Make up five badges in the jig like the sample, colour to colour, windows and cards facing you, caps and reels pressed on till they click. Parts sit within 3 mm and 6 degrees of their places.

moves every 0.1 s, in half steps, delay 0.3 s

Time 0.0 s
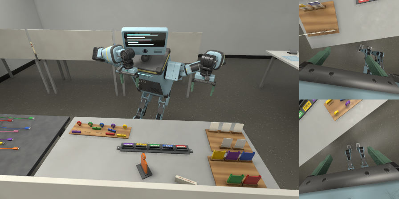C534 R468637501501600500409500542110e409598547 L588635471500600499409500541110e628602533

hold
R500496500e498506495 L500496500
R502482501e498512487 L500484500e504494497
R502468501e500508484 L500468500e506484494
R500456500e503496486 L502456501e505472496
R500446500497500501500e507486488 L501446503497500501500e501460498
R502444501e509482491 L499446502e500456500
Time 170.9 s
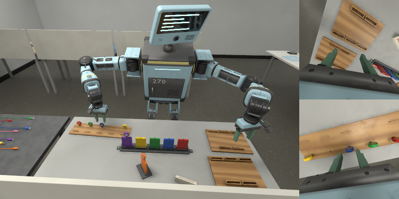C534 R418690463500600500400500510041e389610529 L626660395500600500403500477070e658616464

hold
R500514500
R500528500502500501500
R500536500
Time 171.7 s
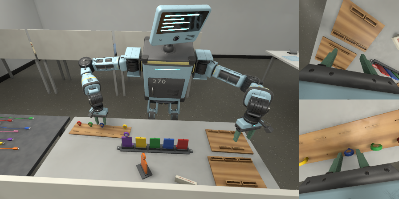C534 R418697463499600501401499510041e389612527 L626660395500600500403500477070e658616464

R500502500
hold
hold
R500500500500500500480
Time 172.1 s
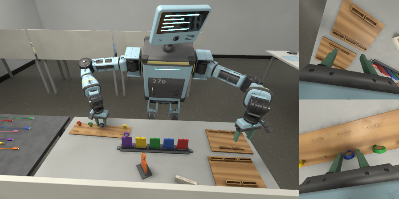C534 R418700463499600500401499510041e389613526 L626660395500600500403500477070e658616464

hold
hold
hold
R500496500
R503480499
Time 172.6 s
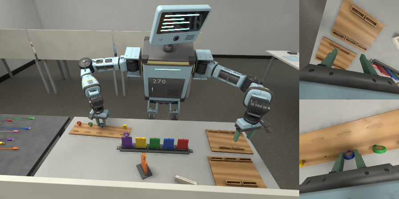C534 R418700463499600500401499510030e389613526 L626660395500600500403500477070e658616464

R508462498
R533452486
R563452473
R585462462e506500432
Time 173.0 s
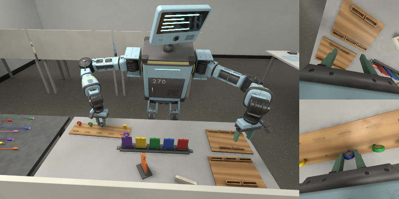C534 R418697463499600500401499510030e389612526 L626660395500600500403500477070e658616464

R596472459500498500500e514502414
R599478457
R603484459
R604482457
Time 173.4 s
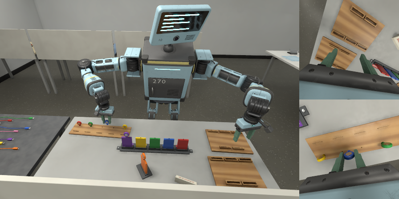C534 R432688456499600500400499510030e390612519 L626659395500600500403500477070e658616464

R602480456500498500500e542502400
R601480458e554500399
R601480458e560500405
R601480458499498497500e567502412
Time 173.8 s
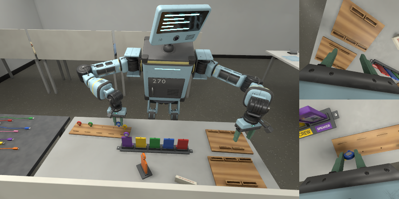C534 R455684447499600500400499509030e396614497 L626660395500600500403500477070e658616464

R602480456e572496416
R604480457
R602480456500498500500
R601482458
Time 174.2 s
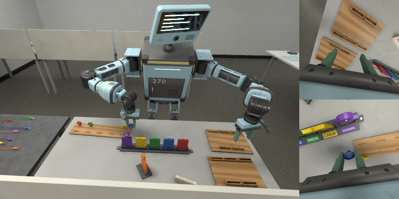C534 R477680437500600501400500508030e408614476 L626660395500600500403500477070e658616464

R601480458498498499500
R598482459e592490450
R596482459
R587482463
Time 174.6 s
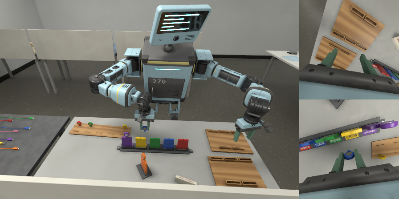C534 R499675428500600501400500507030e427614460 L626660395500600500403500477070e658616464

R577486468498498499500
R566490472
R555494475
R542500482
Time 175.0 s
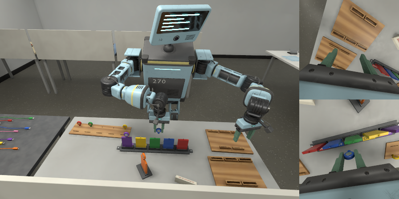C534 R519671419500600500400500506030e447612450 L626660395500600500403500477070e658616464

R530504487
R518508492
R512508495
R505508498
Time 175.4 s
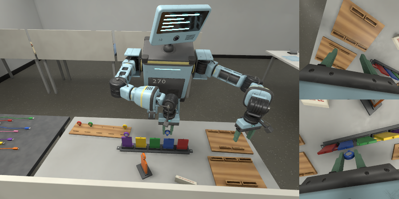C534 R530671414500600500400500505030e460612447 L626660395500600500403500477070e658616464

R501506498e503494499
hold
hold
hold
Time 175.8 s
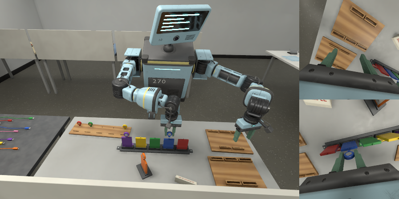C534 R532672413500600500400500505030e463613447 L626660395500600500403500477070e658616464

R500504500502498501500
R501510498503496502500
R501514498
R501516498
R498522499
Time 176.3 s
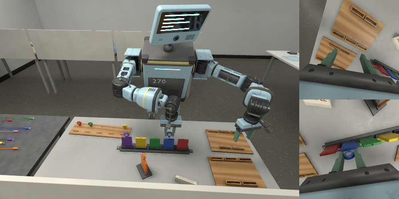C534 R532673413500600500400500505030e463613447 L626660395500600500403500477070e658616464

R500528500
R500528500
R499534502
R499534502
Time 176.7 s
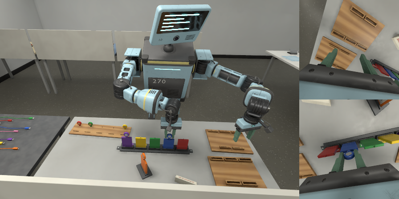C534 R532677413499600501400499504030e464615447 L626660395500600500403500477070e658616464

R499530502
R499516502
R498502503
R499498502
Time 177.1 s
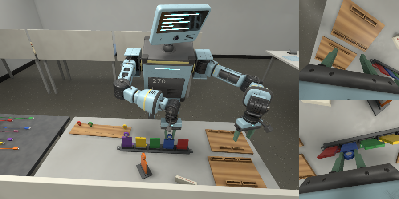C534 R532677413500600500400500504030e465615447 L626660395500600500403500477070e658616464

hold
R499498502
hold
hold
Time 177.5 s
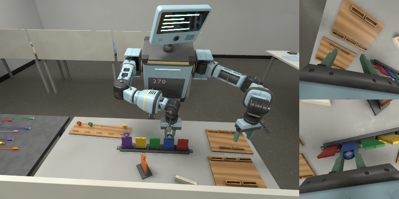C534 R532677413500600501400499504030e464615447 L626660395500600500403500477070e658616464

hold
hold
R500500500500500500511
hold
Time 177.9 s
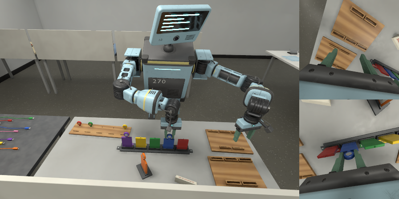C534 R532677413500600501400500504030e464615447 L626659395500600500403500477070e658616464

hold
hold
R500498500
R500478500
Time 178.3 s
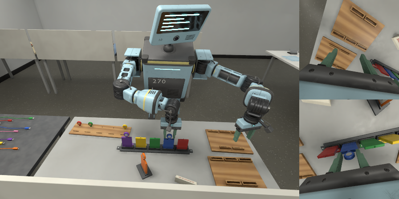C534 R532676413500600501400500504041e464615447 L626659395500600500403500477070e658616464

R499456502
R496440503
R486438504e487460499
R460454514
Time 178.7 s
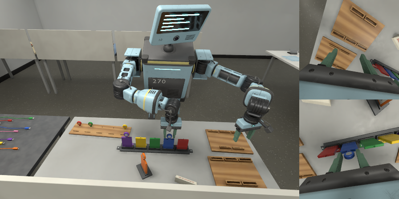C534 R532675413500600501400500504041e464614447 L626660395500600500403500477070e658616464

R428478526501502503500
R407500535
R399514538500502500500
R396522539e395508540
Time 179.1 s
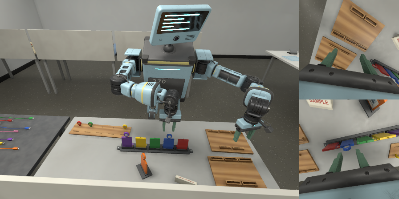C534 R528663415500600500400500504041e459607447 L626660395500600500403500477070e658616464

R396522539e399506547
R396522539e404508554
R396524539502502501500e407512560
R397520537e412508568
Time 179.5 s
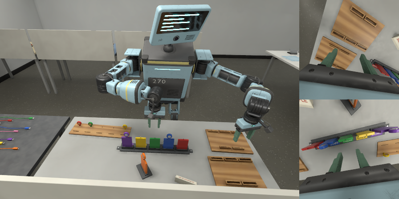C534 R507664423499600500400499505041e438608454 L626659395500600500403500477070e658616464

R398522539e419508572
R398520539500502500500e420504582
R398524539
R397522537
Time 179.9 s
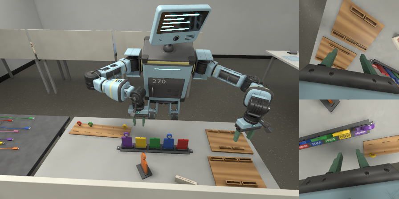C534 R484669431499600500400499506041e417610467 L626660395500600500403500477070e658616464

R396522539500502500500
R396520539
R396520539
R396522539500502500500
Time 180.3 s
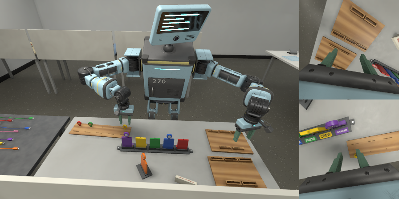C534 R462674440499600500400499507041e402612486 L626660395500600500403500477070e658616464

R397522537
R397520537
R397520537
R402522537500502500500
